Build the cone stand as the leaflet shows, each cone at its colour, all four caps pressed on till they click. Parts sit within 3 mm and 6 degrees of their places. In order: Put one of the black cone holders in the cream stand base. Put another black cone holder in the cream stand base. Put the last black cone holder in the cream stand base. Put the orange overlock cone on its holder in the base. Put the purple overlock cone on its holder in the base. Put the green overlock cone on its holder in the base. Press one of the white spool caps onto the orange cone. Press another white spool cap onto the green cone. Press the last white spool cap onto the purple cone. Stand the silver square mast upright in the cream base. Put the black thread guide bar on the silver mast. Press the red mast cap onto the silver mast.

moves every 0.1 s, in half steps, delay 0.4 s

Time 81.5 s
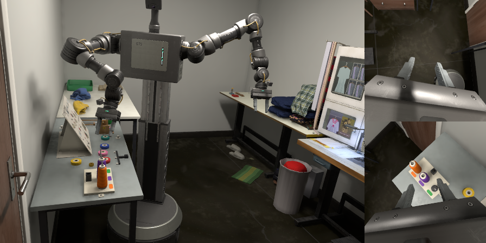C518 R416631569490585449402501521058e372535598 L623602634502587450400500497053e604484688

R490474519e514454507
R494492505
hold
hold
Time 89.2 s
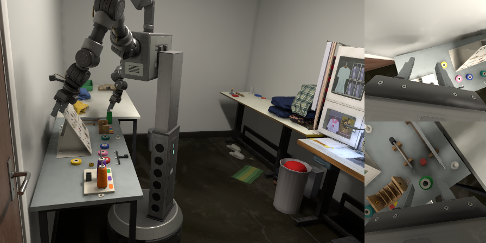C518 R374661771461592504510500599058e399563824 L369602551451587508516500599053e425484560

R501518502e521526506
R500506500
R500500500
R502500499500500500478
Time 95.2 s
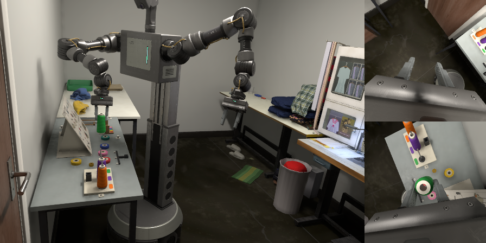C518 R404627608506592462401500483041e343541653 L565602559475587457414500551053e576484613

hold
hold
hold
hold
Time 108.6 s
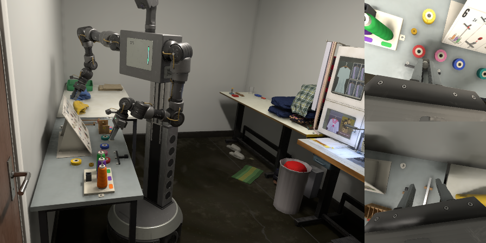C518 R305645772463586466433500575053e327523785 L415655616464592485461500592015e500626650

L533474387502464499500e462500451
L529476385502462499500e468498433
L522476383502464499500e473496414
L514476382500464497500e480490400
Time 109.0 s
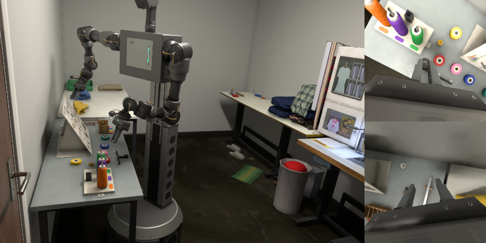C518 R305645772463586467433500575053e327523785 L424649593469592476439500579015e493625654

L499480386502464499500e482486390
L485484393502466499500
L481496412502474499500
L485508435500484500500
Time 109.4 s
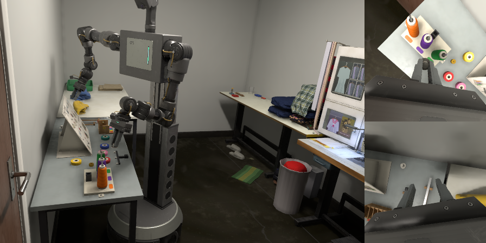C518 R305645771463586466433500575053e327523785 L429645569477593471421500561015e486624642

L488520461
L492524478498498501500
L497518490
hold
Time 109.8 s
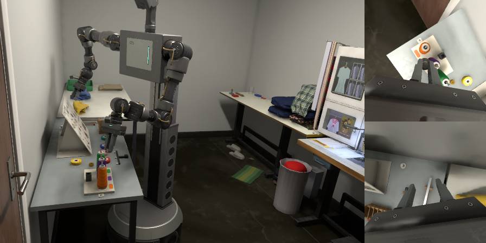C518 R305645771463587467433500575053e327523785 L426643549485594468410500543015e482621620

hold
hold
hold
L492504484
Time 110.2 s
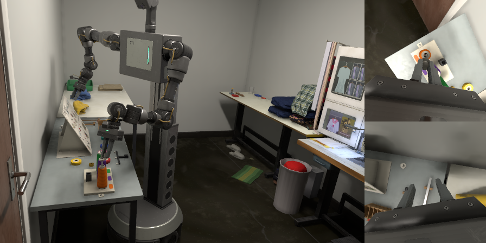C518 R305645771463587467433500575053e327523785 L425646544485593467409500541015e484619614

L486510467
L487514469
L493518485
L498520494
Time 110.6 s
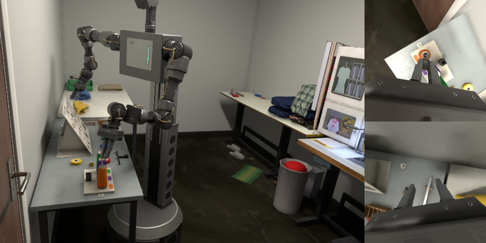C518 R305645772463587467433500575053e327523785 L425647544485593467409500541015e484619614

L502522499
hold
L500508500
hold
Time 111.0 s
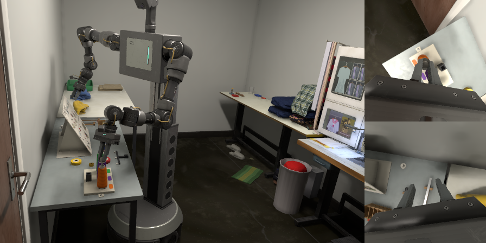C518 R305645771463587467433500575053e327523785 L422650539485593467409500541015e484617609

hold
hold
L500510500
L500524500
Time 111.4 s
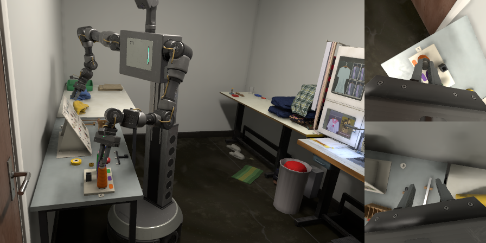C518 R305645771463587467433500575053e327523785 L422652539485593467409500541015e485617608

L500530500
L500540500
L500540500
hold
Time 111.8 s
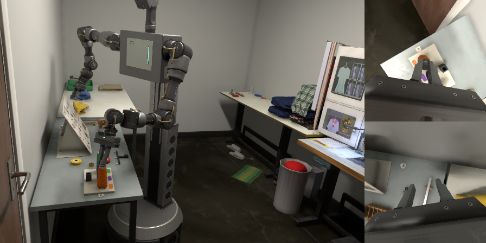C518 R305645772463587466433500575053e327523785 L422653539485593467409500541015e486617608

hold
L500526500
L500516500
L500506500
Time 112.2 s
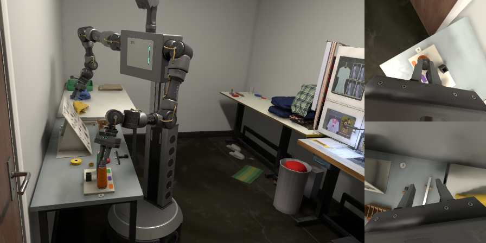C518 R305645772463586466433500574053e327524785 L422654539484592465409500541015e488617606

L500496500
L498494501
hold
hold
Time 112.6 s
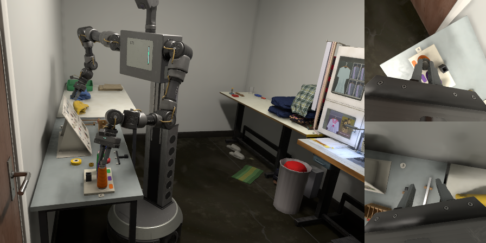C518 R305645772463586466433500575053e327524785 L422654539485593466409500541015e487617607

hold
hold
L498496501500500500513
L498498501
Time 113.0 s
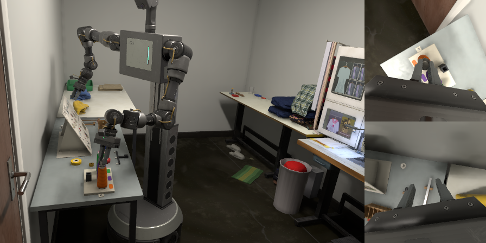C518 R305645771463587467433500575053e327523785 L422654539485593467409500541015e486617608

L498500501
hold
hold
hold
hold
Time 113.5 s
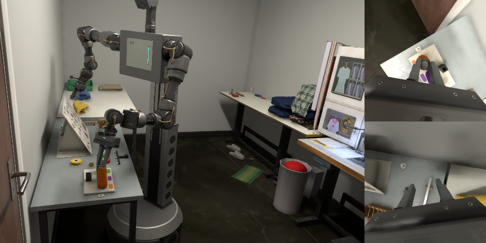C518 R305645771463587467433500575053e327523785 L422653539485593467409500541028e486617607

hold
hold
R502514477502506499500 L506476508
R502528452502512499500 L517456514
